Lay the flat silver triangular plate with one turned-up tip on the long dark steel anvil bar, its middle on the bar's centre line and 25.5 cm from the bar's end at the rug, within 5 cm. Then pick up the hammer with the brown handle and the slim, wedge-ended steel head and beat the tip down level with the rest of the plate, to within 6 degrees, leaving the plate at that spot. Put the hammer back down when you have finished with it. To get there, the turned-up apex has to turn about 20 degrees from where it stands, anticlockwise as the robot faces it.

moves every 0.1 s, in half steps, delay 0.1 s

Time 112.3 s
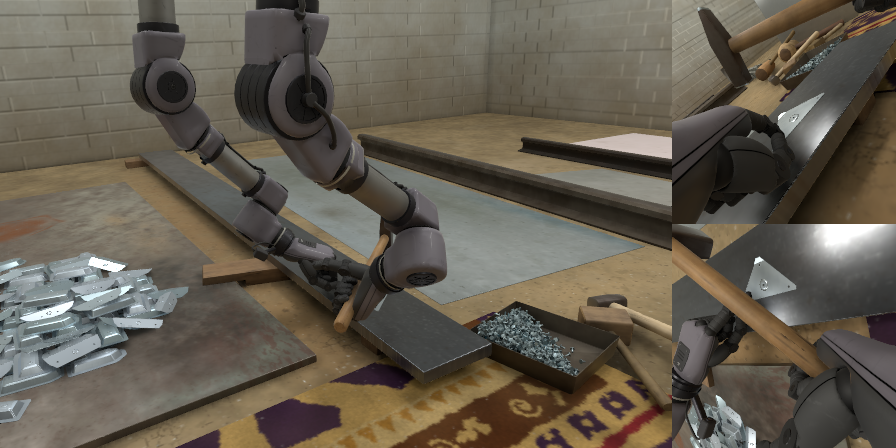C518 R489599466411501546518593532018t515508624i522541563m505541565r489536559l474533556e482513407 L489625506524597496403524500000t532422594i526390621m505460564r489462559l473464554e421513491

Li499514504
R500500500505500496500
R501500503505500494500
R497518496490500497500
R487550486464500509500
R477574479444502518500
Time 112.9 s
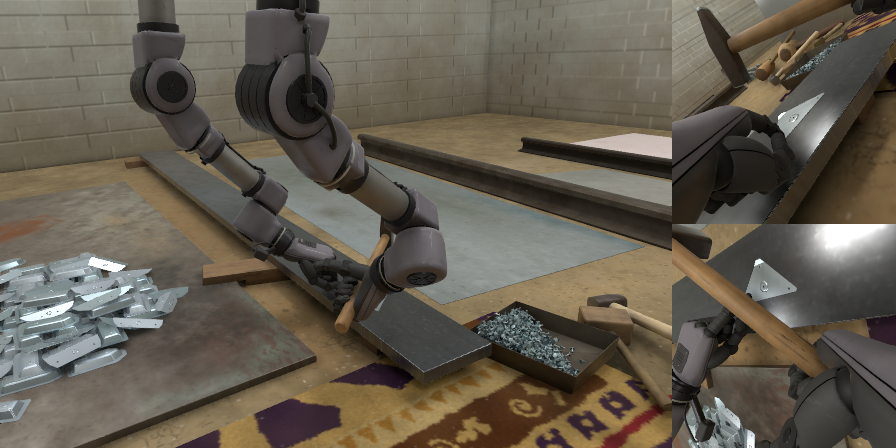C518 R489602465411503546518595527018t515508624i522541563m505541565r489536559l474533556e484513410 L489625506524597496403524500000t532422594i526390621m505460564r489462559l473464554e421513491

R478564482449500517500
R495510497492500498500 L491514495i499514503
R512454506535500484500i500504501m500500499r500504500
R519426512558500478500i500505502m500499498
R513438514550498481500i500505501r500504500 Li499515504
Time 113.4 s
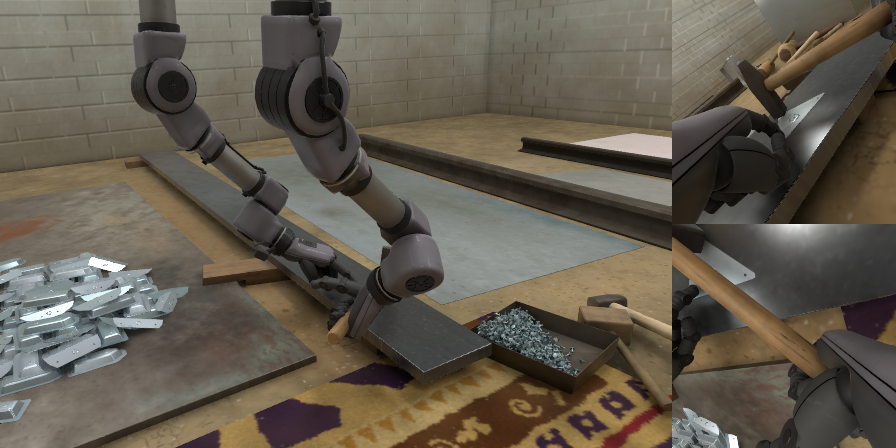C518 R488605464411505546515597518018t515508624i522542565m505541565r489536560l474533556e483513410 L489625506524597496403524500000t532422594i526390621m505460564r489462559l473464554e421513491

R509468509528500489500i500503498m500499497 L492514498i499514504
Ri500500496r500503498
R500498500i500498496m500501499r500502497
R498500499 Li499515505
R490522493484502505500
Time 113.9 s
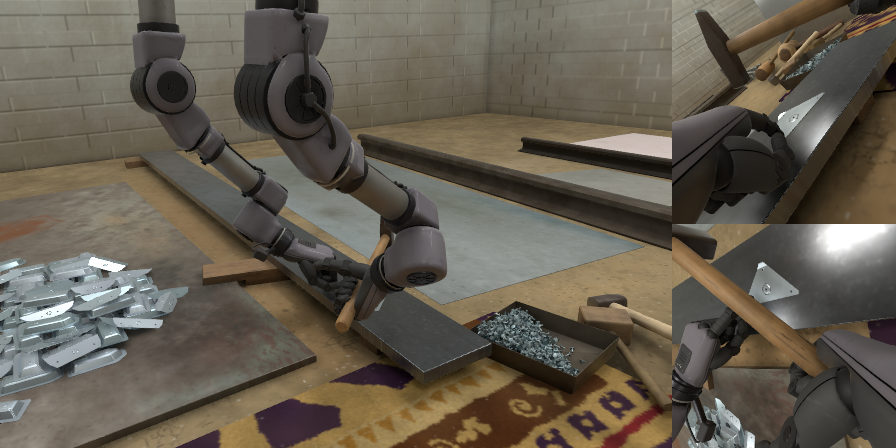C518 R490599466412502547520592534018t515508624i522543565m505539563r489537560l474534557e482513407 L489625506524597495403524500000t532422594i526390621m505460564r489462559l473464554e421513491

R482554482461502516500 Li498516505
R474574476443502523500 Li499515505
R481554484458500517500
R500494500506500496500i500500499m500502501r500502499
R516444508548500482500i500501498m500503501r500503498 Li499514504
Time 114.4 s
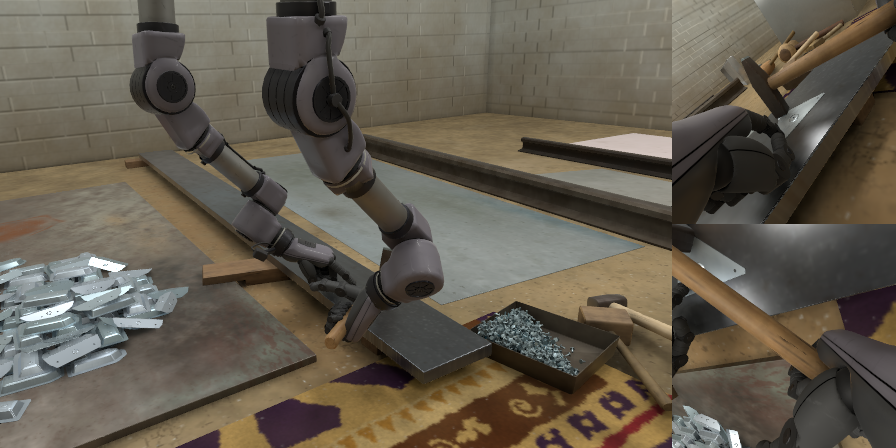C518 R486610464412504546507600505017t515508624i522541564m505539564r489536560l474534556e488513415 L489625506524597495403524501000t532422594i526390622m505460564r489462559l473464554e421513491

R520424513561500477500i500501498m500503501
R517444515545500482500i500500496
R507476508521500490500m500500499 Li499514504
Ri500500496m500499497r500502497l499502498
hold
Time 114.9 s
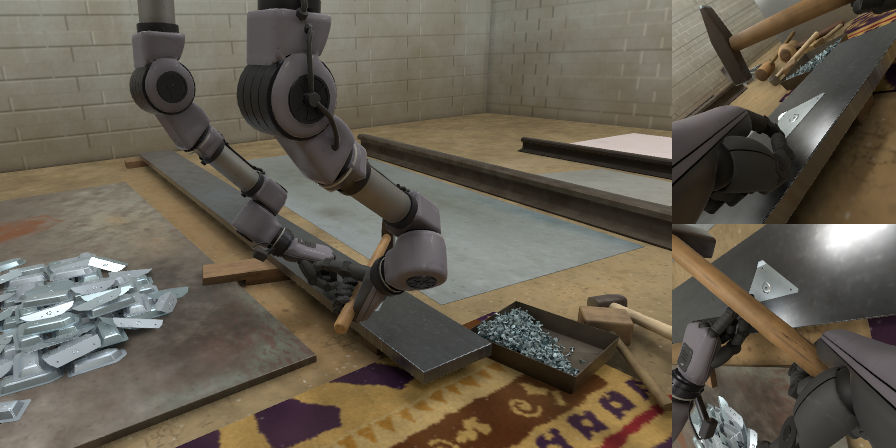C518 R490599466412500547519592536018t515508624i522542563m505541565r489536560l474533556e483513407 L489625506524597495403524500000t532422594i526390622m505460564r489462559l473464554e421513491

Li499513503
R499502502502500492500
R496510503496500491500i500500501m500499500r500503499 Li499514503
R488536494472500502500i500501502l499503499
R478566482448500514500i500501502 Li499514504
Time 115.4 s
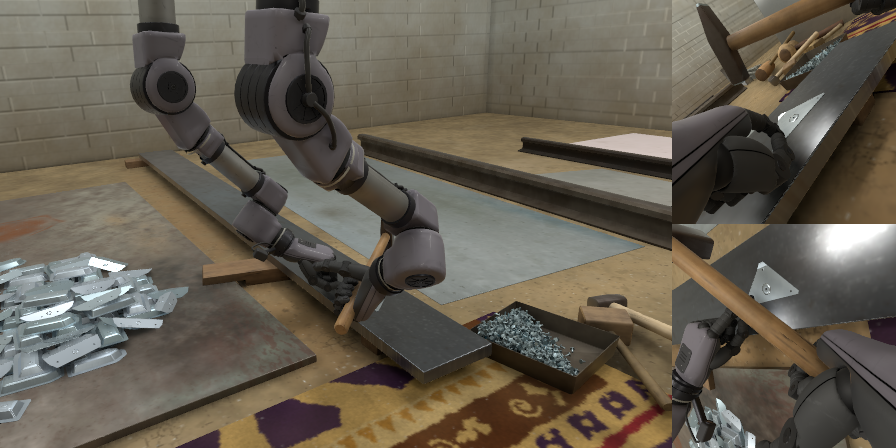C518 R489602466412504547519594527018t515508624i522542565m505540565r489536560l474533557e482513409 L489625506524597495403524500000t532422594i526390621m505460564r489462559l473464554e421513491

R474580476436500519500m500500499 Li499515504
R487536491472500506500i500500498r500502496
R508470506524500488500i500500496m500501498l500502497
R520430514557500477500 Li499514504
R518430514556500479500m500501500r500502497
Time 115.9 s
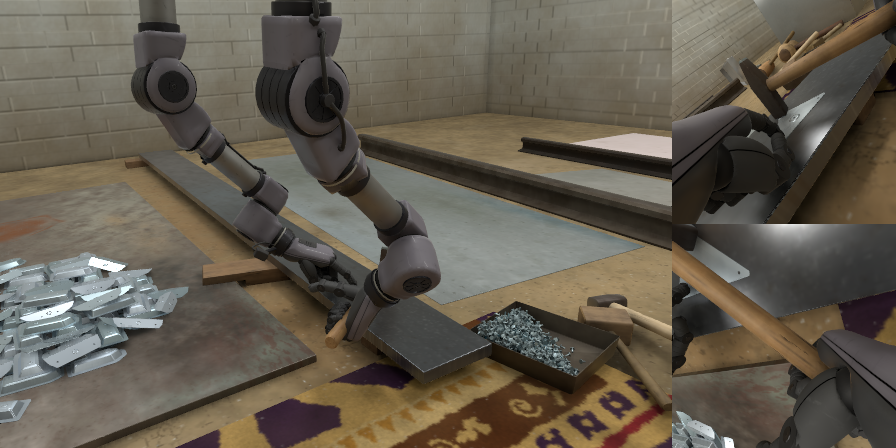C518 R488607465412507546516598515018t515508624i522542565m505540564r489537560l474534557e483513411 L489625506524597495403524501000t532422594i526391621m505460564r489462559l473464554e421513491

R514458512534500486500i500499497l500502497 Li499514505
Li499516505
R499498502505500498500 Li499515505
Rm500501499
Rl499502498
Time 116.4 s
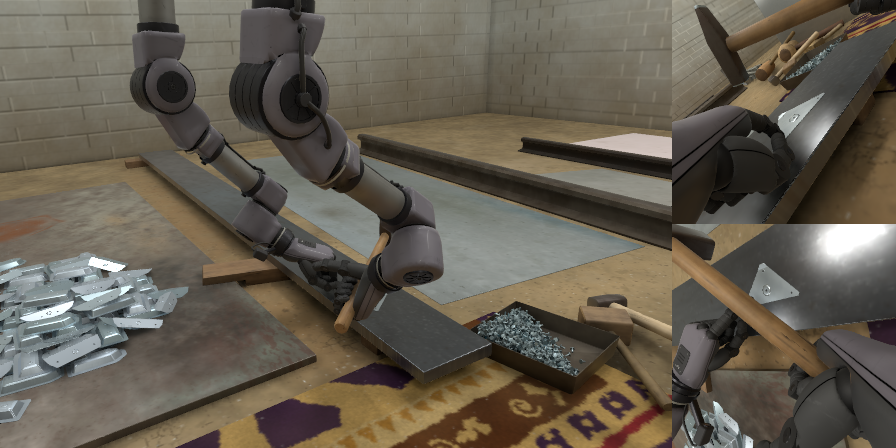C518 R490599467412504547522591534018t515508624i522541564m505540565r489536560l474533556e481513407 L489625506524597495403524500000t532422594i526390621m505460564r489462559l473464554e421513491

hold
hold
R503500499
hold
hold
hold
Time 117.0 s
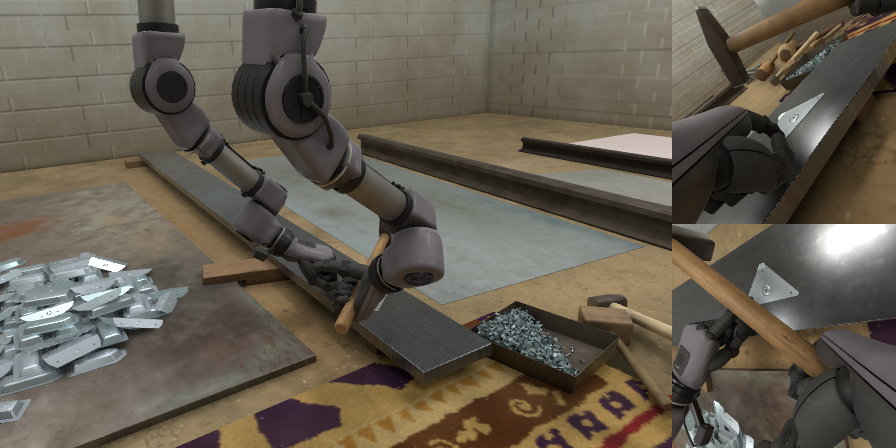C518 R490600467412504547522592534018t515508624i522541564m505541564r489536560l474533556e482513407 L489625506524597495403524500000t532422594i526390622m505460564r489462559l473464554e421513491

R498498499 Li499514504
R496502498501500498500
R489532490477502506500
R479566480449502517500 Li499514503
R474582476435504523500
R488530492477502506500
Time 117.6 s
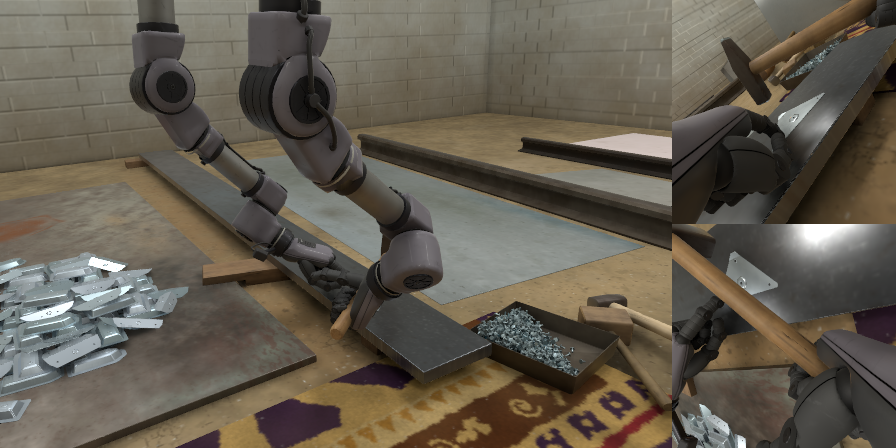C518 R487609464412507547513599510018t515508624i522541563m505541564r489536560l474533556e488513416 L489625506524597496403524500000t532422594i526390621m505460564r489462559l473464554e421513491

R510464507528500485500i500503500m500500499r500502498l499502498
R519422512560498474500i500504501r500503498 Li499515504
R514432512553498480500i500505501m500499499l499503499 Li499513504
R511462510531500487500i500503499m500499498r500502496
Ri500501497l499503500 Li499515504
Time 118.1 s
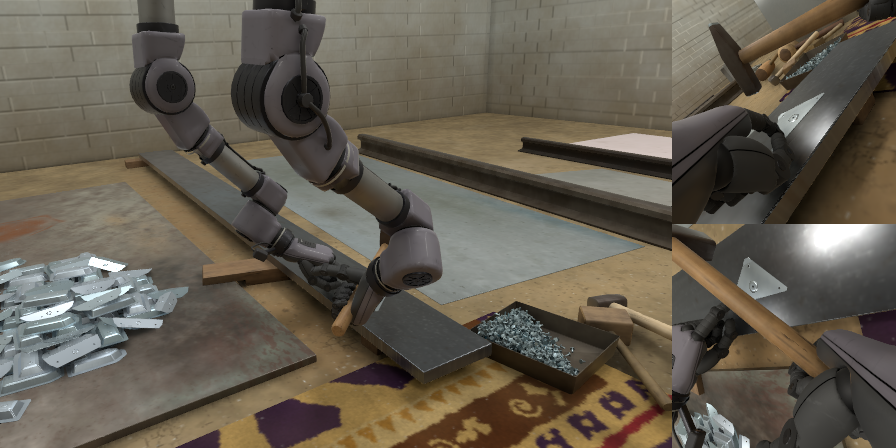C518 R490600466412505548522592532019t515508624i522544566m505540564r489537561l474533557e481512407 L489625506524597496403524500000t532422594i526390621m505460564r489462559l473464554e421513491

R500498500505502498500i500499495r500501495
hold
hold
R498498499 Li499515504
hold
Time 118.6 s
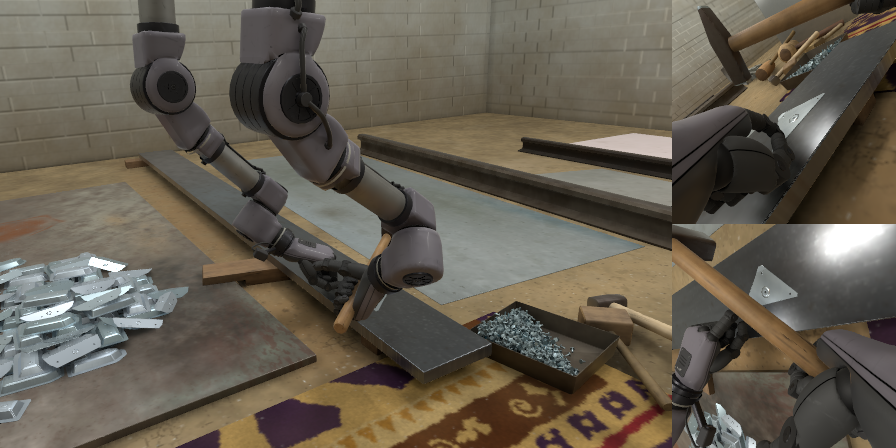C518 R490599467413504549523591533018t515508624i522543564m505539563r489536559l474534558e481513406 L489625506524597495403524500000t532422594i526391621m505460564r489462559l473464554e421513491

Li499515505
R496496498503496499500
R496502495495494502500 Li499514505
R488534489470496510500
R480568481448500518500 Li499514504
R477578479440500521500
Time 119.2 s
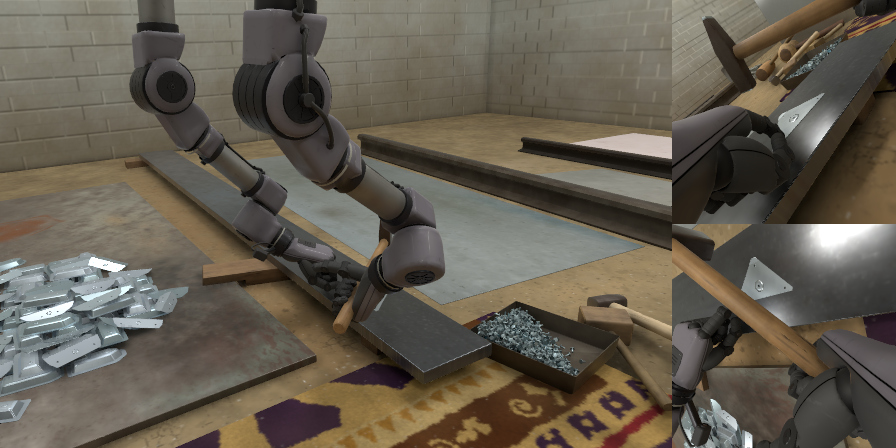C518 R488604465411505546515597520018t515508624i522543564m505539563r489536559l474534558e485513413 L489625506524597496403524500000t532422594i526390622m505460564r489462559l473464554e421513491

R493528492478500504500
R511466505528500485500 Li499513504
R520426510559500476500i500501500m500502501r500504501l500501495 Li499513503
R516430513555500481500m500503502r500505502l500501494
R514460512531500487500m500504502r500505502l500501494
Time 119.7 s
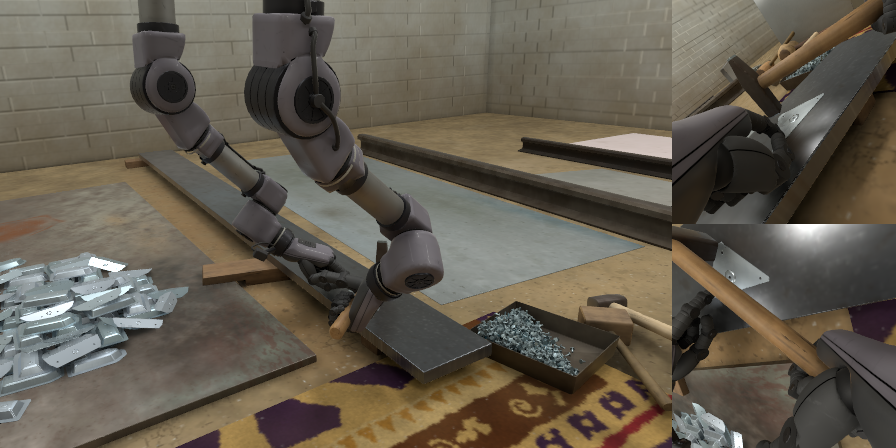C518 R489600466412504547520593530018t515508624i522542564m505540565r489536560l474534557e482513408 L489625506524597496403524500000t532422594i527389621m505460564r489462559l473464554e421513491

R504488505512500495500m500504500
Ri500500498m500502499r500503499
Ri500499497m500499497r500501495l500502497
hold
R499504497498500499500
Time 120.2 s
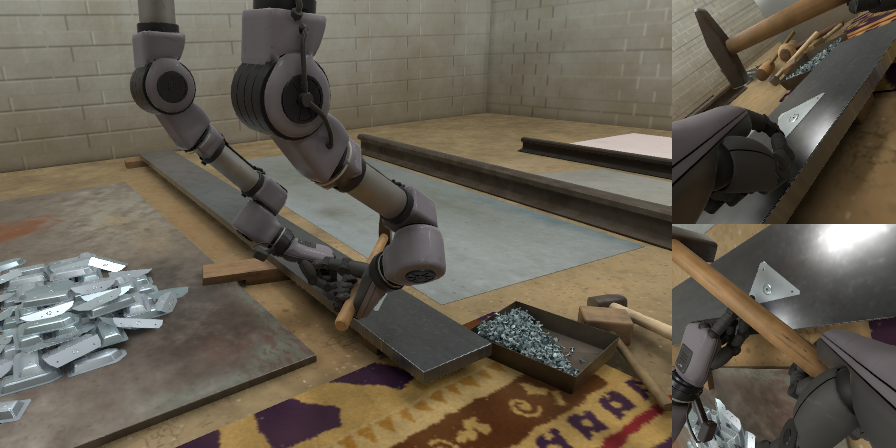C518 R490599467412503547520592533019t515508624i522541564m505542565r489538561l474532555e481513407 L489625506524597495403524500000t532422594i526390621m505460564r489462559l473464554e421513491

R489534490477502506500i500501500m500497499r500499496l499504501 Li499514504
R479568480453502517500i500501500m500497499r500499494l499504502
R473582477442502522500i500502499m500497498r500500494
R490534493474502507500r500501493l499504501
R511470505522500487500i500502497m500501499l499502498
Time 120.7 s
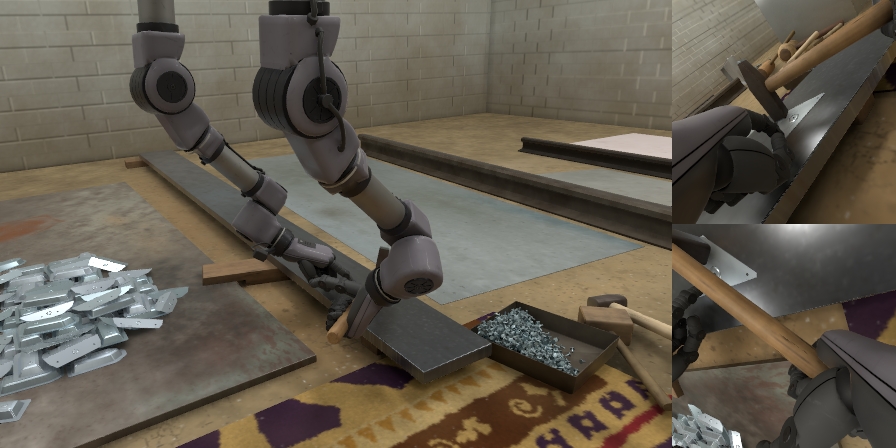C518 R486611464412506546508600503016t515508624i522541565m505538563r489535559l473535559e489513417 L489625506524597496403524500000t532422594i526390621m505460564r489462559l473464554e421513491

R520428510557500475500i500502497m500504500r500502496l500501495 Li499513505
R516428513558500478500i500499500m500503501r500503500
R512458513536502487500i500498499m500503502r500505502l500500494
R506486505i500497498m500503502
Ri500497496m500503501r500505501l500501494 Li499515504
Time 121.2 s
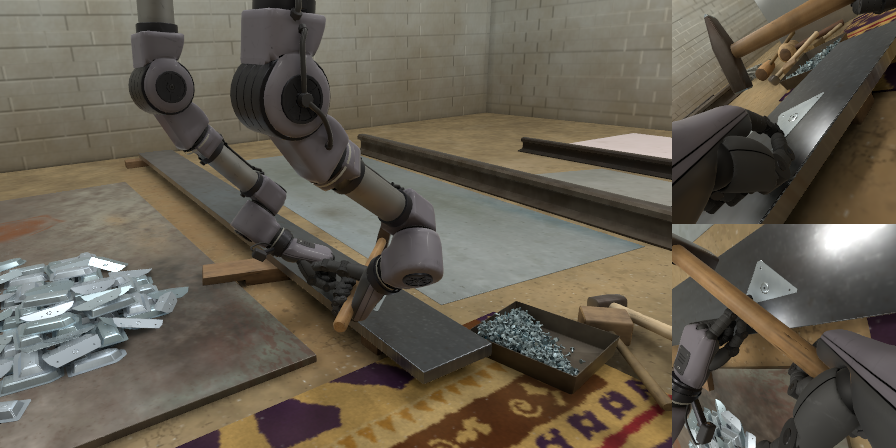C518 R490599467412502548521591535019t515508624i522542565m505541565r489537561l474533557e482513406 L489625506524597495403524500000t532422594i526389622m505460564r489462559l473464554e421513491

Ri500498495m500501499r500503499l500501494 Li499515504
R508504493503498490500i500500495m500499496r500502496l500501495 L497514496
R523516485504496475500 L502510496i499512503
R539526477506494462500 L509504496i499512503
R546528472506494458500i500502502m500499499r500500496l499503500 L512496495
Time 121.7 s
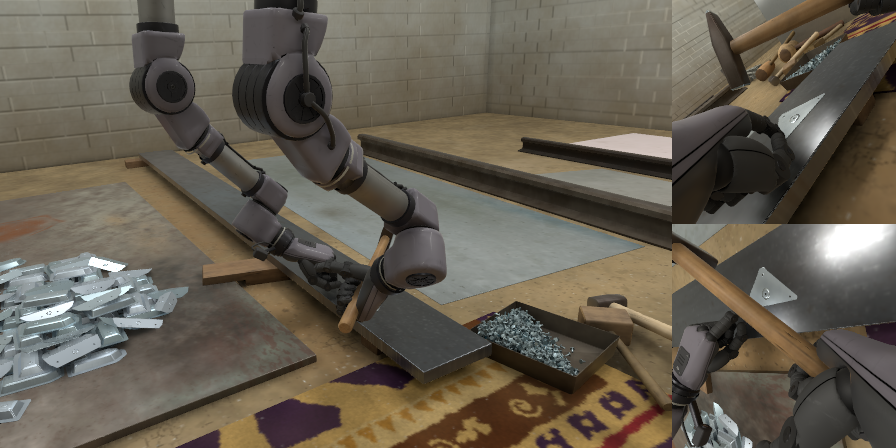C518 R494602464412513546532588536018t515508624i522541562m505541564r489537561l474532556e482513405 L490624506524597496403524501000t532422594i526394623m505460564r489462559l473464554e421513490

R546524472505494460500i500503504m500499500r500500494l499504501 L509484496
R546524472505492460500i500503503r500501493l499504502 L506464496i499507502
R546522472506490458500i500502501r500501493 L497450505i500498500
R546520472503490459500i500500497m500500499l499502498 L486452520i501491498
R548518473502490461500i500498496m500501499r500502495l500501495 L477460533i501490497
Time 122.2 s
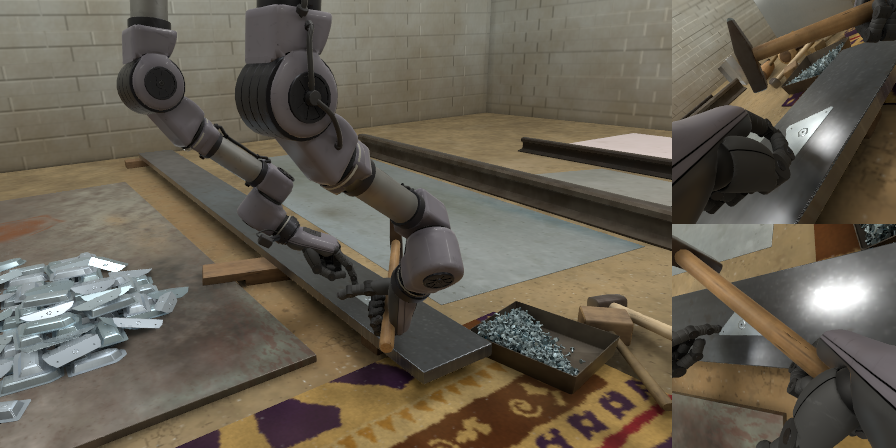C518 R507610456418542539556572541019t515508624i522544567m505539564r489535559l473535560e483512401 L490615507521598496402521501000t532422594i526398624m505460564r489462559l473464554e416511481

R548516475502490461500 L473464540i501492497
R550512476502488461500i500497497m500501500r500503500l500501495 L475464541
R552510473503488459500i500497496m500502500r500504501l500500494 L474464538
R553508471502486461500r500505502 L474464534
R553508471499486462500i500498495m500503499 L474464534
